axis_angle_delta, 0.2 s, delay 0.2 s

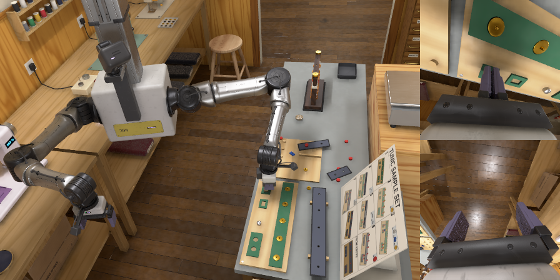R 576 -71 237, 0 0 -100, 0 -100 0, 94. L 319 530 43, 0 0 -100, 99 -10 0, 3. Base. Camera 1348 426 1243, -74 -8 -66, 1 99 -12

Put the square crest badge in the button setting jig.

left position: -0.1 0.1 -0.6; rotation: 0.00 0.00 1.00 0.5; gripper: 0.0
